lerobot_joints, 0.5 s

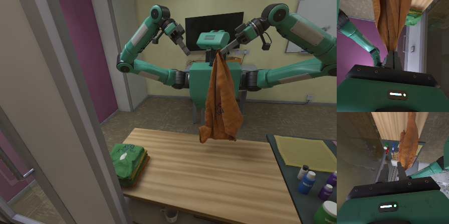R joints 126 46 -69 103 -54 84 -23, 447 -118 1352, 27 62 -74, -94 0 -34, 25. L joints 123 43 -71 105 -46 65 -11, 434 36 1347, 11 -81 -57, 99 7 8, 2. Torso joints 543. Base. Camera 1184 16 1458, -83 -28 -48, -28 96 -7
{"right_j1.pos": 126.3, "right_j2.pos": 46.4, "right_j3.pos": -68.9, "right_j4.pos": 102.6, "right_j5.pos": -53.6, "right_j6.pos": 83.6, "right_j7.pos": -23.3, "right_grip.pos": 23, "left_j1.pos": 123.2, "left_j2.pos": 43.2, "left_j3.pos": -71.4, "left_j4.pos": 105.4, "left_j5.pos": -46.1, "left_j6.pos": 64.7, "left_j7.pos": -10.8, "left_grip.pos": 2, "t1.pos": 542.8, "forward.pos": 0.0, "left.pos": 0.0, "turn_left.pos": 0.0}

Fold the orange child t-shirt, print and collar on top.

{"right_j1.pos": 120.7, "right_j2.pos": 53.6, "right_j3.pos": -67.0, "right_j4.pos": 105.0, "right_j5.pos": -48.1, "right_j6.pos": 79.5, "right_j7.pos": -27.2, "right_grip.pos": 27, "left_j1.pos": 129.7, "left_j2.pos": 43.4, "left_j3.pos": -75.4, "left_j4.pos": 101.8, "left_j5.pos": -45.6, "left_j6.pos": 70.5, "left_j7.pos": 4.9, "left_grip.pos": 0, "t1.pos": 542.5, "forward.pos": 0.0, "left.pos": 0.0, "turn_left.pos": 0.0}
